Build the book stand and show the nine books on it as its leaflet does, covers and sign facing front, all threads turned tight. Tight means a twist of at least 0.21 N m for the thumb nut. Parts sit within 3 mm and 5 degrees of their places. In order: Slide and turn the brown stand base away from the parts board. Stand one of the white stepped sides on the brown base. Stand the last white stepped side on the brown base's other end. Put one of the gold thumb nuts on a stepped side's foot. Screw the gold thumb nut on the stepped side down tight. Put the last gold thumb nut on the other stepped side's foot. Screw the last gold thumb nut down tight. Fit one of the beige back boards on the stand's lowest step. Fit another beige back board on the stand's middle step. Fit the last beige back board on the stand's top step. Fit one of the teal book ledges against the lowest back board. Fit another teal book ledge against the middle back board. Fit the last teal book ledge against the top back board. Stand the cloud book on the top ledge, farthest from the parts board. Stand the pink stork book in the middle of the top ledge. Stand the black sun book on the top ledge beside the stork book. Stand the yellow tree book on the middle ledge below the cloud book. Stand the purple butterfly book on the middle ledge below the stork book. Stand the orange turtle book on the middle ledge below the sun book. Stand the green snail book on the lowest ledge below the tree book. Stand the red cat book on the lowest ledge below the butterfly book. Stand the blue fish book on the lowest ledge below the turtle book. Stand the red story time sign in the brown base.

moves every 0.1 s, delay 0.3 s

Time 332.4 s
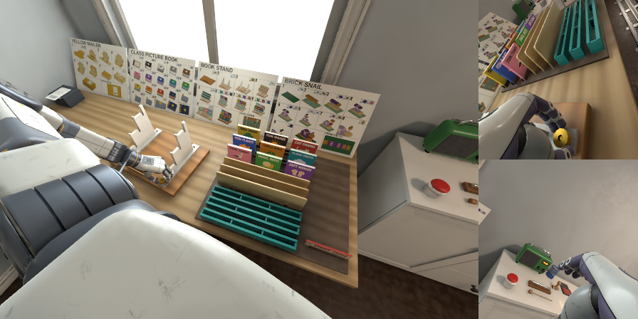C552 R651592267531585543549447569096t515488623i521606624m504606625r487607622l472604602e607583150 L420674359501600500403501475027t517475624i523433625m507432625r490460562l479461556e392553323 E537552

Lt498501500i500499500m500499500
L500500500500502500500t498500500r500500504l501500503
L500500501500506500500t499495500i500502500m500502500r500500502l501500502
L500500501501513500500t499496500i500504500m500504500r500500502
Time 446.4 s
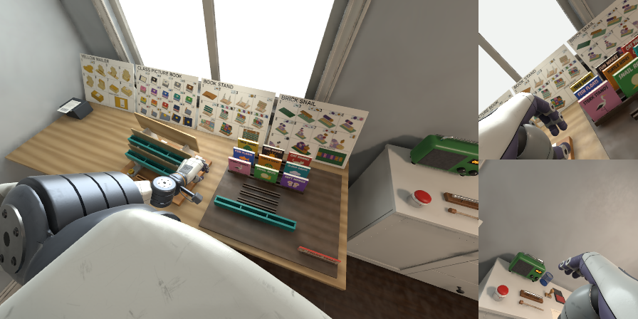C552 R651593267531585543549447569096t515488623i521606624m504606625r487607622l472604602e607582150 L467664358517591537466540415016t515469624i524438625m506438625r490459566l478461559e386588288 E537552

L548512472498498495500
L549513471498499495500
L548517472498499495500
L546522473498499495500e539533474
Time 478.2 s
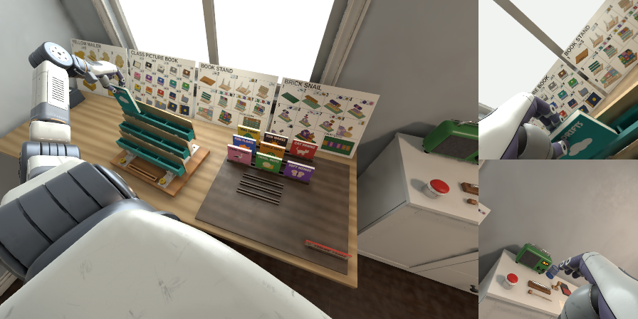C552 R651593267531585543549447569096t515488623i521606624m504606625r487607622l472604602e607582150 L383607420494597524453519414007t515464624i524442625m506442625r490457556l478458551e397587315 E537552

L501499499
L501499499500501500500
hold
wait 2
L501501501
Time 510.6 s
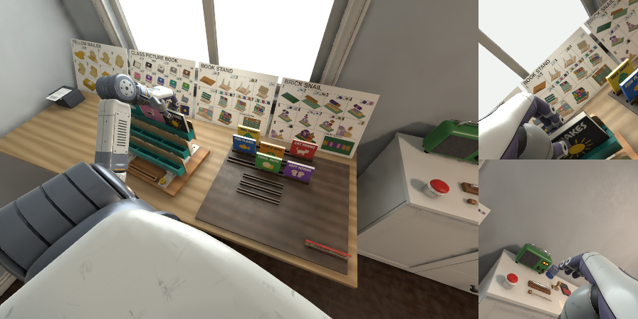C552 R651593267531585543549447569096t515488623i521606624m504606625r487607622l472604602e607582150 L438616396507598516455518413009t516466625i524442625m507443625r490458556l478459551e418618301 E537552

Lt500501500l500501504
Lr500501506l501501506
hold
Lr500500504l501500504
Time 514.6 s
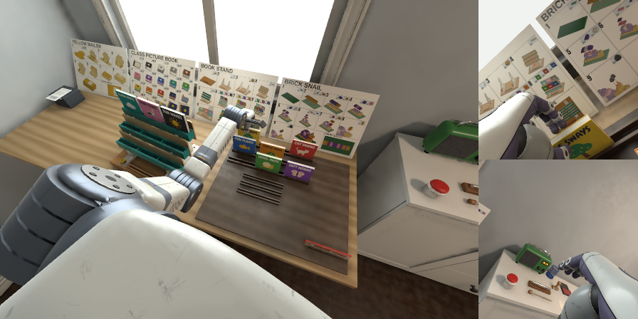C552 R651593267531585543549447569096t515488623i521606624m504606625r487607622l472604602e607582150 L511659422506598518468519407019t515470625i524436625m507436625r490460566l479461560e461621318 E537552

L500500500t500497500i500505500m500506500
Lt501495498i500502499m500502499
Lt501488496i499504498m499504497r500500498l500500498
Lt502481493i498507497m499507496r500500497l501500497
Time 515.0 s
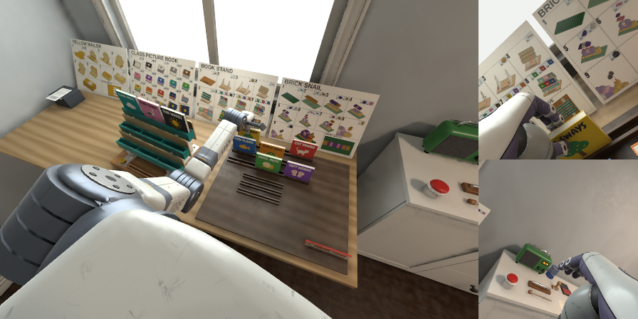C552 R651593267531585543549447569096t515488623i521606624m504606625r487607622l472604602e607583150 L511661422506598518468519407010t515466625i524441626m507441626r490460566l479461560e461621318 E537552

Lt502480493i498509497m499509496r500500497
Lr500500497l501499497
Lr500500497
Lr500500497l500500498
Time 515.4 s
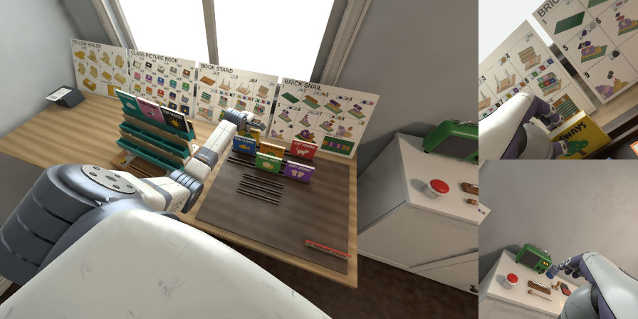C552 R651593267531585543549447569096t515488623i521606624m504606625r487607622l472604602e607582150 L511661422506598518468519407008t515464624i523441625m506441625r490460564l479461557e461621318 E537552

Lt502482493r500500497l500500498
hold
Lr500499498l500499498
L500494500
L500485500
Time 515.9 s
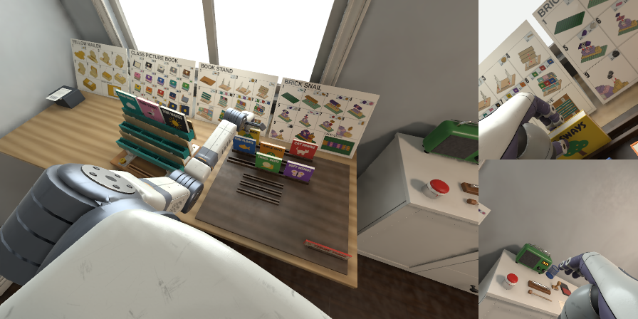C552 R651593267531585543549447569096t515488623i521606624m504606625r487607622l472604602e607582150 L511661422506598518468519407007t515463624i523441625m506441625r490460559l479460554e461621318 E537552

L499472501r500499498l500499499
L497460502
L491451505
L483447509r499498499
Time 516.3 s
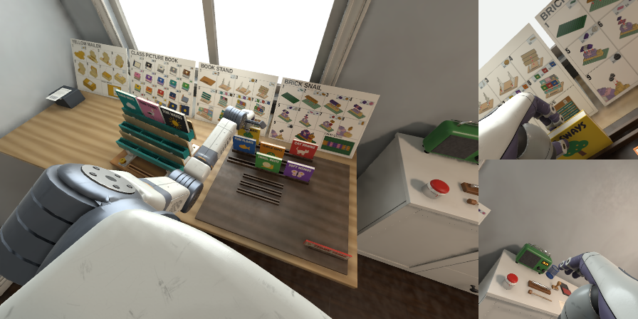C552 R651593267531585543549447569096t515488623i521606624m504606625r487607622l472604602e607582150 L511658422506598518468519407007t515463624i523441625m506441625r490459558l478459552e461621318 E537552

L474450514499501500500
L466454518
L459460519499502499500
L456465519
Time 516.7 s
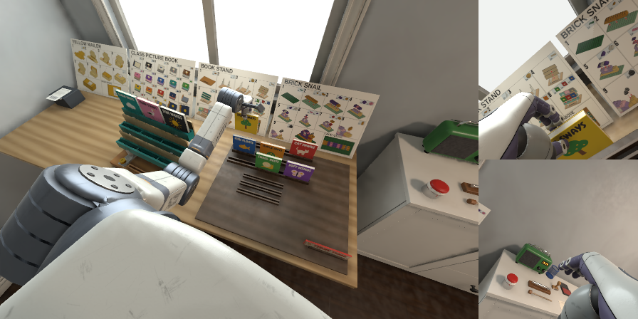C552 R651593267531585543549447569096t515488623i521606624m504606625r487607622l472604602e607582150 L506639424506598518468519407007t515463624i523441625m506441625r490458556l478459551e458618322 E537552

L451469518499502500500
L449473516
L447475514500502500500
L446475512500502499500
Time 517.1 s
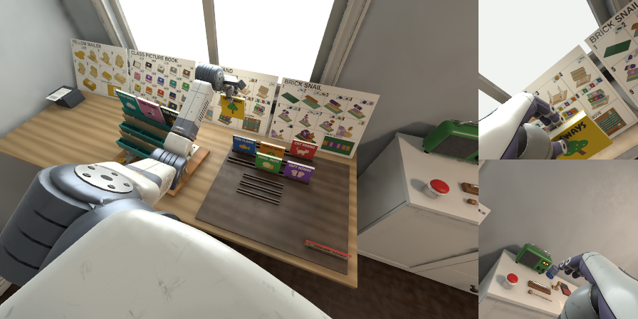C552 R651593267531585543549447569096t515488623i521606624m504606625r487607622l472604602e607583150 L490623432507598517466519408007t515463624i523441625m506441625r490457556l478458551e450611330 E537552

L446476508
L445476505499501499500
L445476502499502500500e477484504
L446476500e477483503
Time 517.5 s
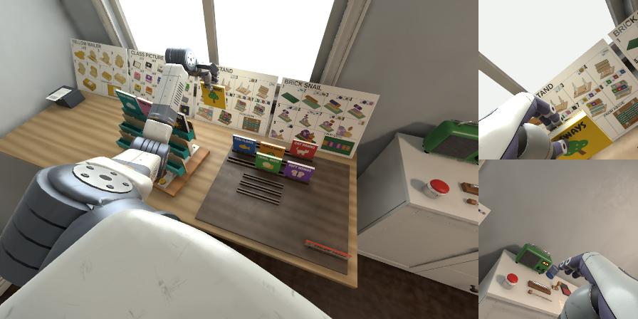C552 R651593267531585543549447569096t515488623i521606624m504606625r487607622l472604602e607583150 L469613436508598516464518409007t515463624i523441625m506441625r490457556l478458551e440604334 E537552

L446476497500502500500e476484500
L445476494
L445476490499501499500
L446476488499501500500
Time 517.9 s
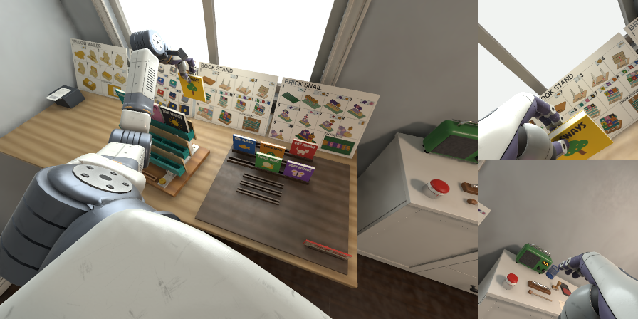C552 R651593267531585543549447569096t515488623i521606624m504606625r487607622l472604602e607583150 L447604437509598515462518409007t515463624i523441625m506441625r490457556l478458551e430597335 E537552

L446475485499502500500
L448476483
L448476481499502500500
L449478479
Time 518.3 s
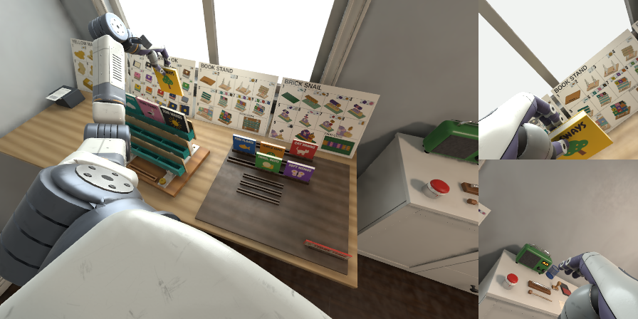C552 R651593267531585543549447569096t515488623i521606624m504606625r487607622l472604602e607582150 L425594433510598515460517410007t515463624i523441625m506441625r490457556l478458551e420590334 E537552

L449480477499501500500
L450484475499501500500
L449492473499502500500
L451502471
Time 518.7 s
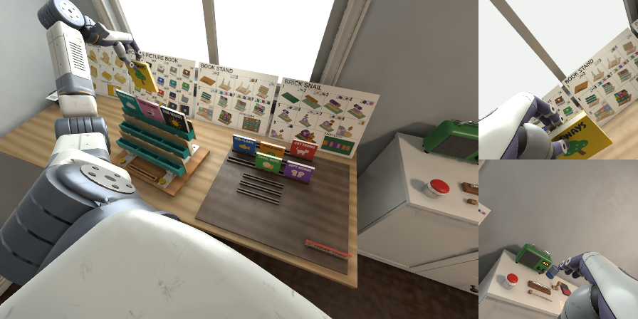C552 R651593267531585543549447569096t515488623i521606624m504606625r487607622l472604602e607582150 L405585424511598514458517411007t515463624i523441625m506441625r490457556l478458551e410583332 E537552

L456518473
L467535479500501500500t501483494
L478550485
L489558493
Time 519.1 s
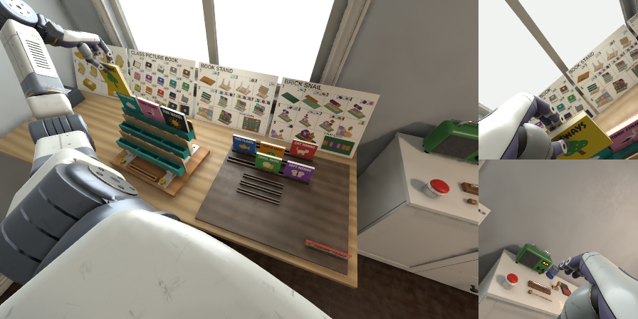C552 R651593267531585543549447569096t515488623i521606624m504606625r487607622l472604602e607582150 L385583413511598513456517412007t515463624i523441625m506441625r490457556l478458551e403579328 E537552

L496559498499500501500
L500556500
L501547499
L501535499
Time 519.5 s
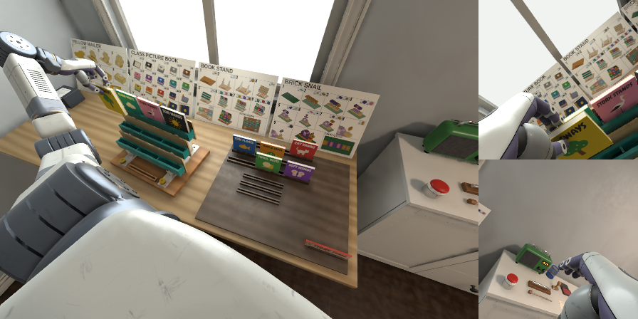C552 R651593267531585543549447569096t515488623i521606624m504606625r487607622l472604602e607582150 L377602408512598513456517412007t514464624i523442625m506442625r490457556l478458551e404587323 E537552

L500522500
L500509500
hold
hold
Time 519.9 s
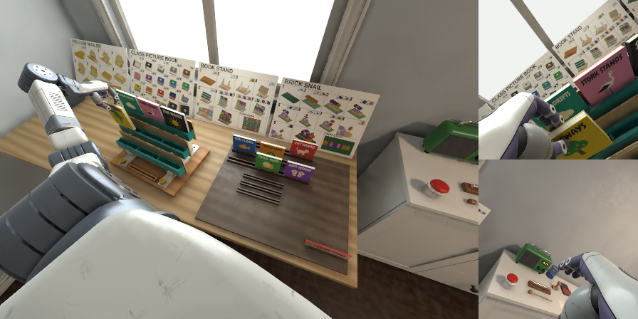C552 R651593267531585543549447569096t515488623i521606624m504606625r487607622l472604602e607582150 L377620407512599513455516412007t514464624i523442625m506442625r490457556l478458551e406594320 E537552

hold
L500500500
hold
L500501501
L502501503500500499500
L503501504501499499500
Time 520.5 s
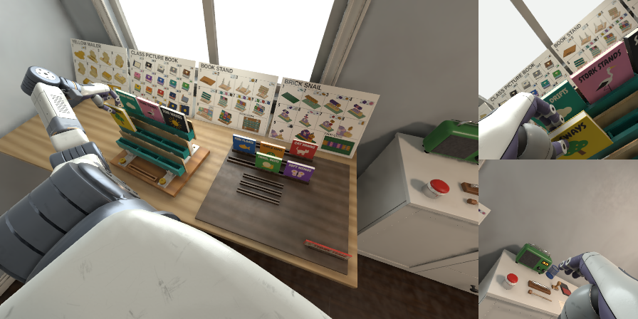C552 R651593267531585543549447569096t515488623i521606624m504606625r487607622l472604602e607582150 L377621408511599512455516412007t514464624i523442625m506442625r490457556l478458551e407595320 E537552

L503501505
L502502504501499499500
L502502504
L502503504501499499500
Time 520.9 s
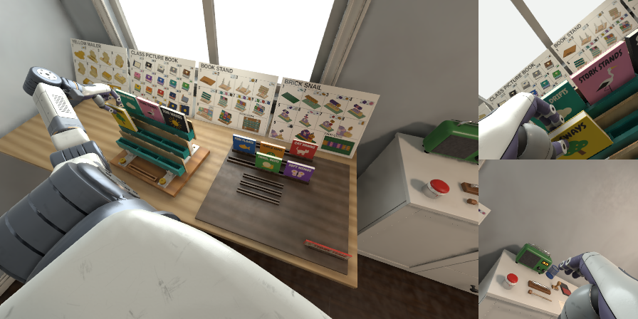C552 R651593267531585543549447569096t515488623i521606624m504606625r487607622l472604602e607582150 L378622409512598513456517412007t514464624i523442625m506442625r490457556l478458551e407595321 E537552

L502503503
L501504501
L500504500
L500503500
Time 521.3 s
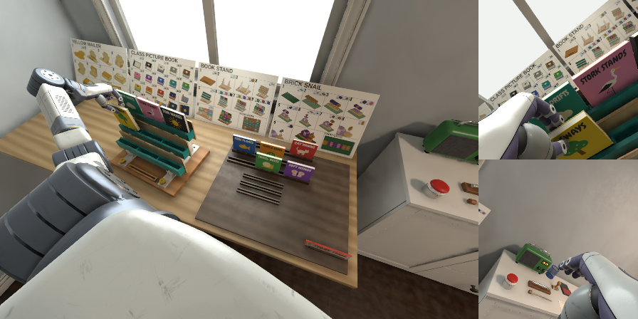C552 R651593267531585543549447569096t515488623i521606624m504606625r487607622l472604602e607582150 L378623410513598514457518412007t514464624i523442625m506442625r490457556l478458551e408595321 E537552

L499502500
L499501501
L498501501
L499501500
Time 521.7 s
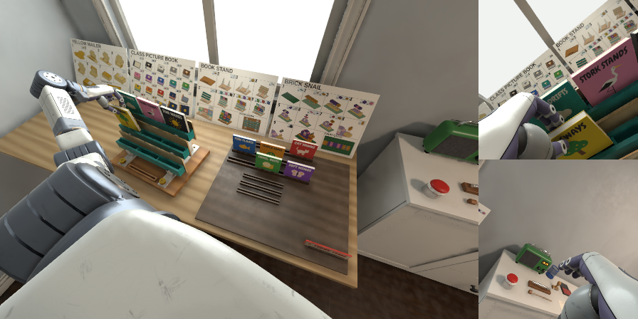C552 R651593267531585543549447569096t515488623i521606624m504606625r487607622l472604602e607582150 L379624411513598514457519411007t514464624i523442625m506442625r490457556l478458551e408595321 E537552

L500502499500500501500
L502504499
L502505499501500502500
L502506499
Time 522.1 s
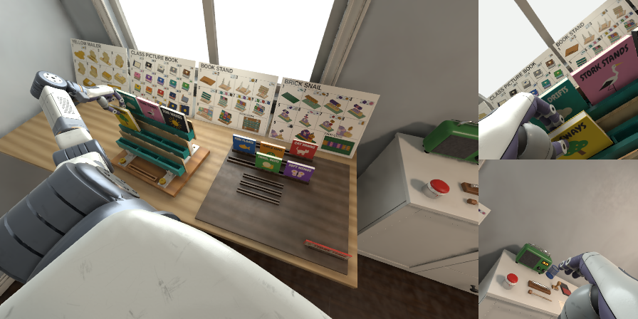C552 R651593267531585543549447569096t515488623i521606624m504606625r487607622l472604602e607582150 L378625411513598514457519411007t514464624i523442625m506442625r490457556l478458551e408595322 E537552

L502506499501500502500
L502506499
L502506499501500501500
L501505499501500501500
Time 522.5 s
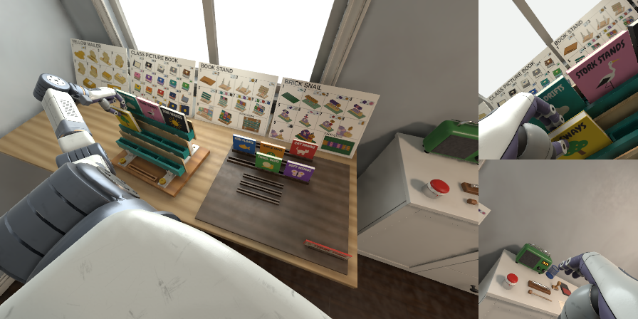C552 R651593267531585543549447569096t515488623i521606624m504606625r487607622l472604602e607582150 L379627411511598515457518412007t514464624i523442625m506442625r490457556l478458551e409597321 E537552

L501505499
L500505500
hold
hold
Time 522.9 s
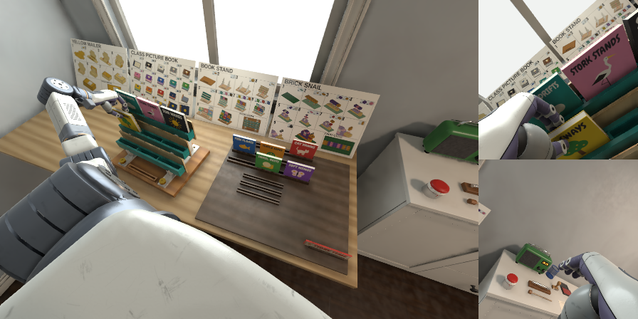C552 R651593267531585543549447569096t515488623i521606624m504606625r487607622l472604602e607582150 L379630410509598516457519412007t514464624i523442625m506442625r490457556l478458551e410599319 E537552

hold
L500501499t501485495i499508497
Lt500494498i499503499m500504498
L499501499t500501500i500499500m500499500
L499501499t500502500i500497500m500497500
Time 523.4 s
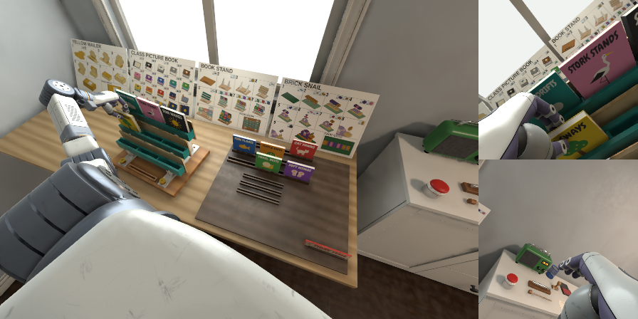C552 R651593267531585543549447569096t515488623i521606624m504606625r487607622l472604602e607582150 L379631410509598516457519412007t514464624i523442625m506442625r490457556l478458551e410599320 E537552

Lt500504500i500495500m500495500
Lt500506500i500494500m500494500r500502504l500501502
Lt501505500i500497500m500497500r500501504l501503503
Lt501502500r500502507l501502505
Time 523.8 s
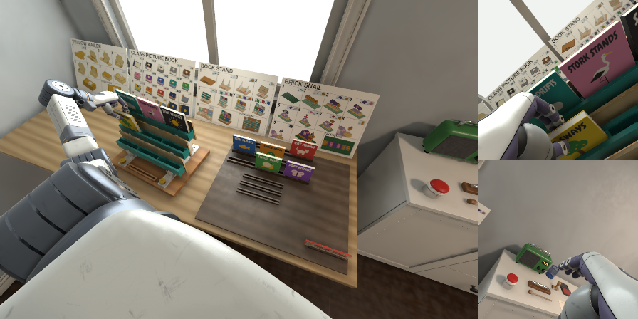C552 R651593267531585543549447569096t515488623i521606624m504606625r487607622l472604602e607582150 L379631410509598516457519412011t514466625i523440625m506440625r490457556l478458551e410600319 E537552

hold
Lr500499503
L500500500r500500502l500500502
Lr500500502
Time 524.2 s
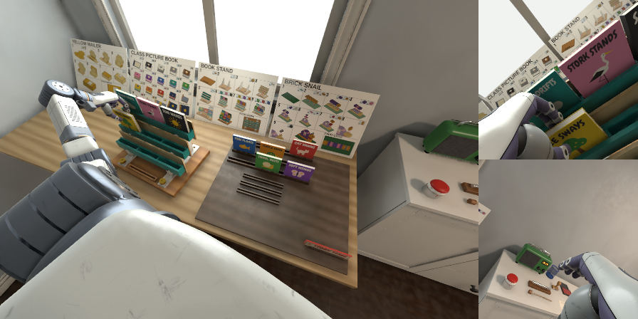C552 R651593267531585543549447569096t515488623i521606624m504606625r487607622l472604602e607582150 L379631410509598516457519412021t515471624i523435625m506435625r490459561l479461555e410600319 E537552

Ll500500502
L500500499
Lr500501501
hold
hold
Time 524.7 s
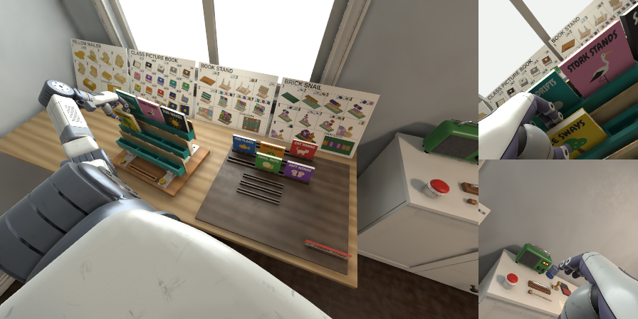C552 R651593267531585543549447569096t515488623i521606624m504606625r487607622l472604602e607582150 L379631410509598516457519412021t515471624i523435625m506435625r490459565l478461559e410600319 E537552

L500490500
L500478500
L501464500
L504458500t500502500i500498500m500498500
L510454501
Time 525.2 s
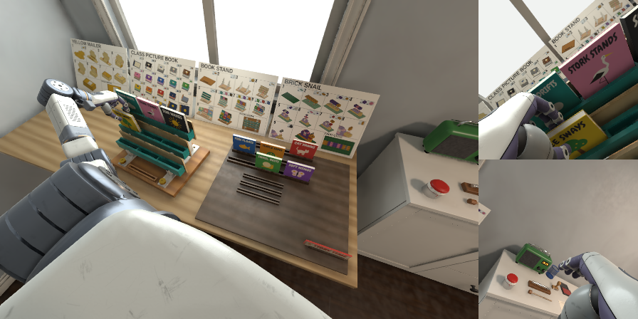C552 R651593267531585543549447569096t515488623i521606624m504606625r487607622l472604602e607582150 L379628410509598516457519412021t515471624i523435625m506435625r490460566l478461559e410600319 E537552

L518456502t500502500
L531462504
L542468505
L552480505500499500500
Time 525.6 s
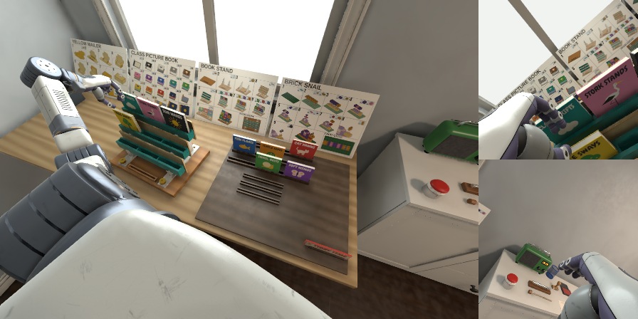C552 R651593267531585543549447569096t515488623i521606624m504606625r487607622l472604602e607582150 L382612410509598516457519412024t515472625i523434625m506434625r490460566l478461559e408597320 E537552

L557489505
L560500504
L561505503500499499500
L559510502e527521499
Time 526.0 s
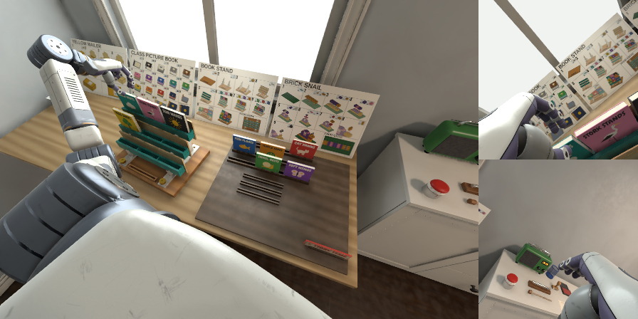C552 R651593267531585543549447569096t515488623i521606624m504606625r487607622l472604602e607582150 L399601412508598517458518411025t515473625i523434625m506433625r490460566l478461559e412598322 E537552

L559511501
L559512500500499500500
L560512499
L559512498
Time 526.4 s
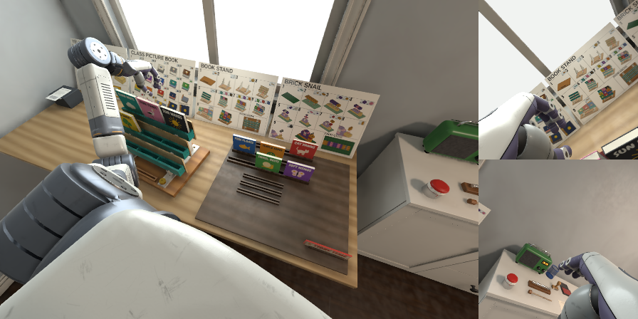C552 R651593267531585543549447569096t515488623i521606624m504606625r487607622l472604602e607582150 L423603413508598517459518411025t515473625i523433625m506433625r490460566l478461559e421606322 E537552

L559512497500499499500
L558512495
L560512494e531513495
L559511492500499500500e532512494
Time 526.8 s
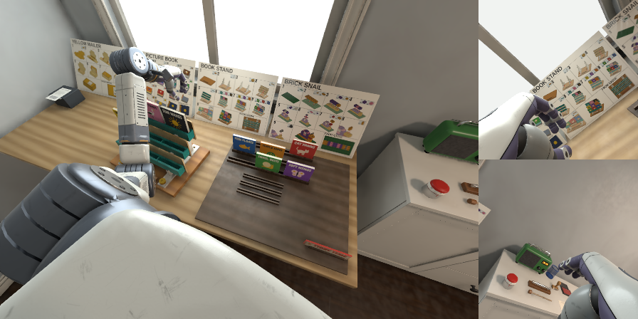C552 R651593267531585543549447569096t515488623i521606624m504606625r487607622l472604602e607582150 L446608413508598517460518410025t515473625i523433625m506433625r490460566l478461559e431613321 E537552

L558511491e531511494
L558512489500499500500
L558513488500499500500
L558512486
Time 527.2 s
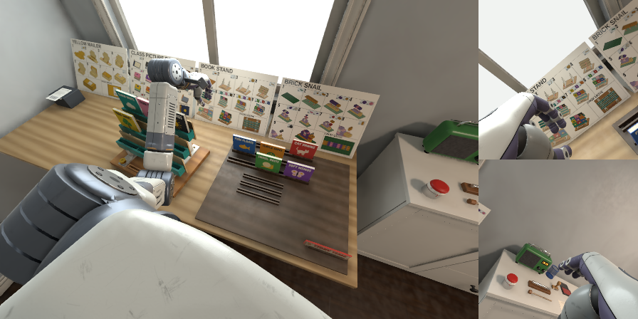C552 R651593267531585543549447569096t515488623i521606624m504606625r487607622l472604602e607582150 L470612411508598517461518410025t515473625i523433625m506433625r490460566l478461559e443619319 E537552

L558512485500499500500
L557512483
L557512481501499500500
L555511479501499500500e519504491
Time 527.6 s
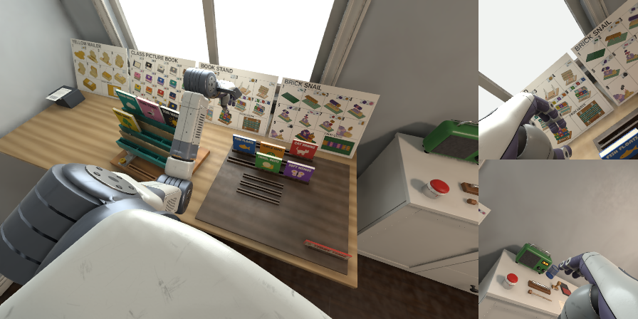C552 R651593267531585543549447569096t515488623i521606624m504606625r487607622l472604602e607582150 L493617406507598517462518409025t515473625i523433625m506433625r490460566l478461559e455622316 E537552

L555511476500499500500e510502496
L552511475500499500500e506500499
L551512474500499500500e507499501
L552512471500499500500e508498502
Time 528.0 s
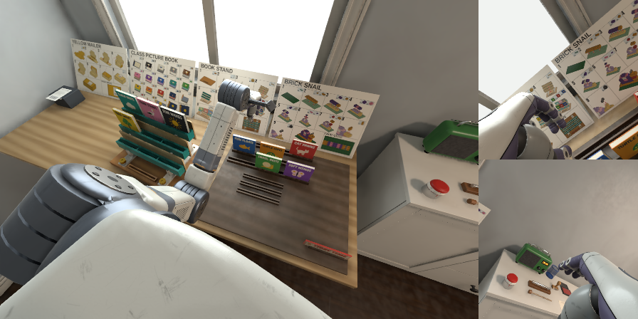C552 R651593267531585543549447569096t515488623i521606624m504606625r487607622l472604602e607582150 L516622399507598518464519409025t515473625i523433625m506433625r490460566l478461559e465625312 E537552

L550512469500498500500e506495507
L549514467e508495506
L546516466e509495507
L543523466499499499500e509496505
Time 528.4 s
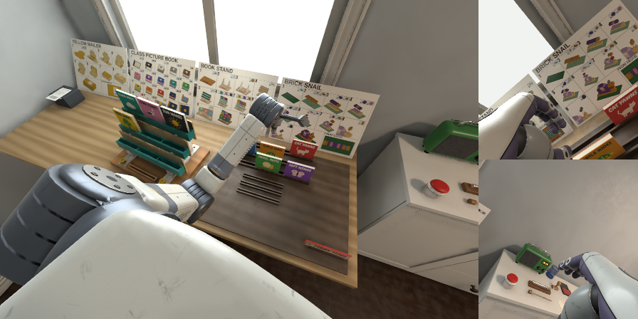C552 R651593267531585543549447569096t515488623i521606624m504606625r487607622l472604602e607582150 L537626388506598518465519408025t515473625i523433625m506433625r490460566l478461559e468624312 E537552

L538530468e507496505
L529540474e503499500
L519544482500500500500e500501499
L510539490e496500501
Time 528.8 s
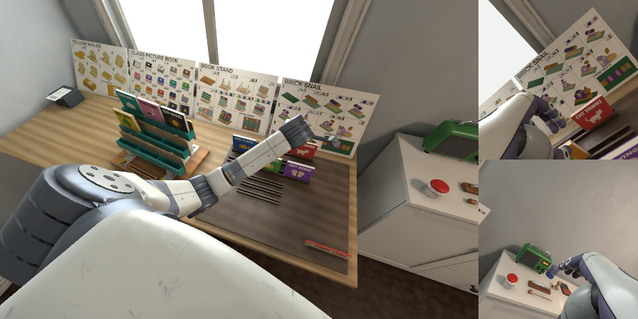C552 R651593267531585543549447569096t515488623i521606624m504606625r487607622l472604602e607582150 L556634375506598518467519407025t515473625i523433625m506433625r490460566l478461559e472622315 E537552

L503528496e495499502
L500514500
hold
L500500500
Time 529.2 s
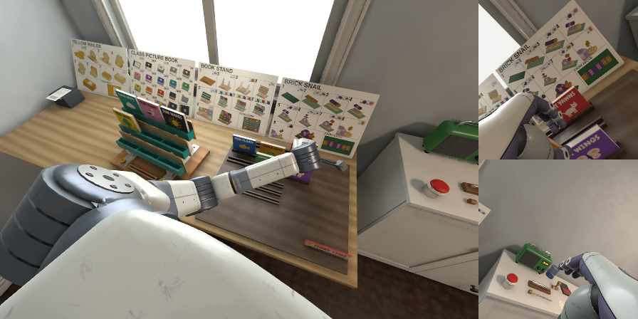C552 R651593267531585543549447569096t515488623i521606624m504606625r487607622l472604602e607582150 L563650369506598518468519407025t515473625i523433625m506433625r490460566l478461559e472622315 E537552

hold
L500500500
hold
hold
L500500501
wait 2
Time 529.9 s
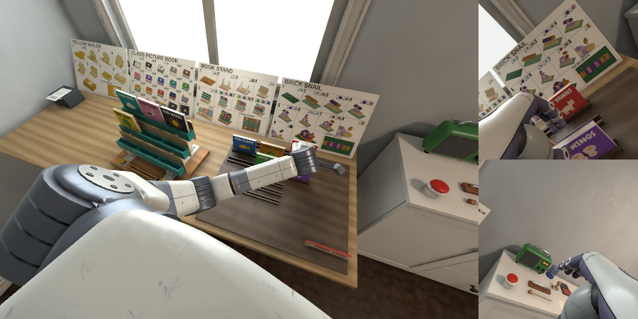C552 R651593267531585543549447569096t515488623i521606624m504606625r487607622l472604602e607583150 L563652369506598518468519407025t515473625i523433625m506433625r490460566l478461559e472622315 E537552

hold
L500509501500499500500
L501519502t500494500i500505500m500505500
L501524501
L501519500t500494500i500505500m500505500
L500511500t500495500i500505500m500505500
Lt500495500i500505500m500505500
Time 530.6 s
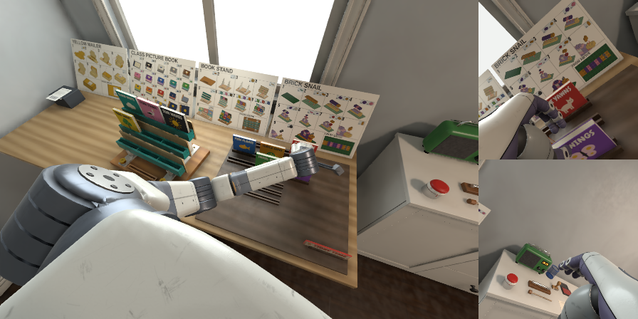C552 R651593267531585543549447569096t515488623i521606624m504606625r487607622l472604602e607583150 L563656369506598518468519407022t515472625i523435625m506434625r490460566l478461559e472623314 E537552

Lt500497500i500505500m500506500
Lt501496498i500502499m500502499
Lt501488496i499504498m500504497r500499498l501500499
L500501500t502481493i498507497m499507496r500500497l501500497
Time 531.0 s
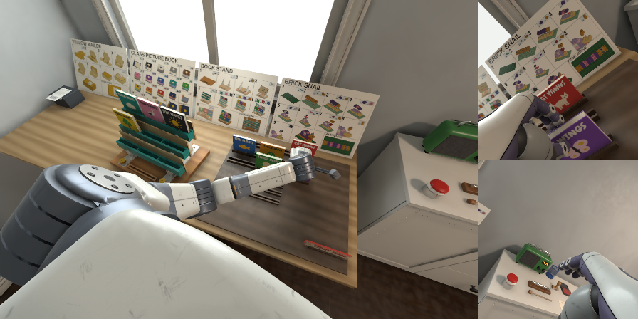C552 R651593267531585543549447569096t515488623i521606624m504606625r487607622l472604602e607583150 L563661369506598518468519407010t515466625i524441626m506441626r490460566l478461559e472623313 E537552

Lt502480493i498508497m499508496r500500497
Li499509497m499509496r500500497l501500497
Lr500500497
Lr500500497l501499498
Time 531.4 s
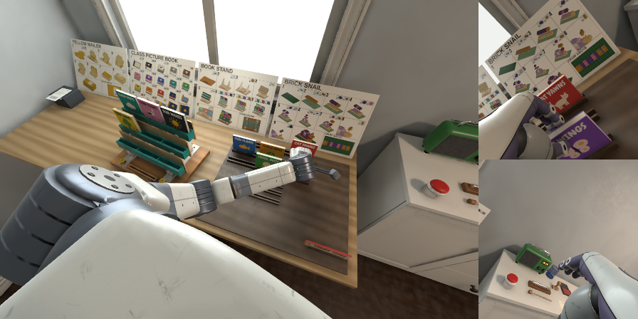C552 R651593267531585543549447569096t515488623i521606624m504606625r487607622l472604602e607582150 L563661369506598518468519407008t515464624i523442625m506442625r490460564l479461558e472623313 E537552

Lt502482493r500500497l500500498
hold
Lr500499497l500500498
L500495500
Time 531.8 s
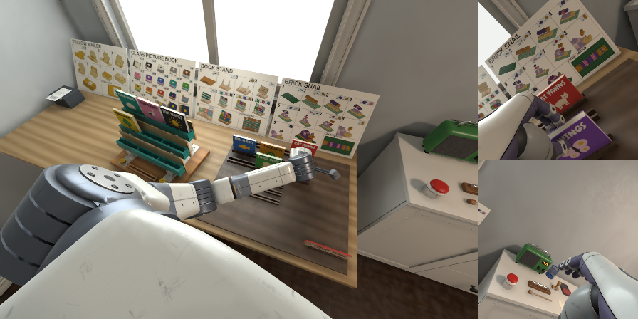C552 R651593267531585543549447569096t515488623i521606624m504606625r487607622l472604602e607583150 L563661369506598518468519407007t515464624i524442625m506442625r490460560l479460554e472623313 E537552

L500485500
L500472500r500499499l500499499
L500460500e502494511
L499451501e504491514
L498446502r499499499l500499499e505489516
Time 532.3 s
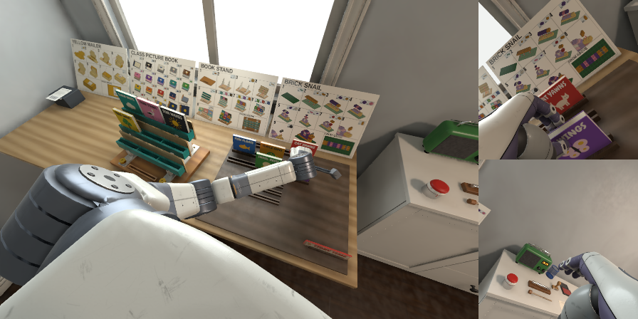C552 R651593267531585543549447569096t515488623i521606624m504606625r487607622l472604602e607582150 L563659369506598518468519407007t515464624i524442625m506442625r490459557l479460552e472623313 E537552

L494446506
L489447510
L483452516
L477455521500501501500
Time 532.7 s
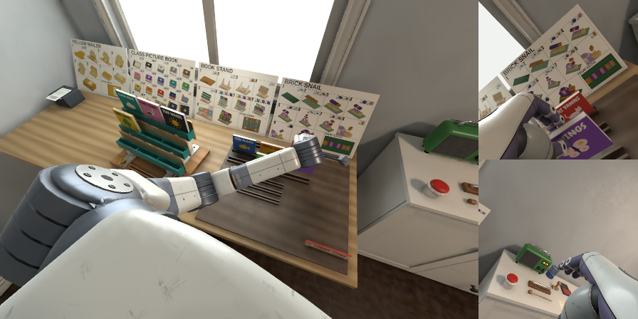C552 R651593267531585543549447569096t515488623i521606624m504606625r487607622l472604602e607582150 L562641370506598518468519407007t515464624i524442625m506442625r490458556l478459551e473620318 E537552

L470459527
L464463531500501500500e478484521
L459471532500501500500e471485519
L456475532
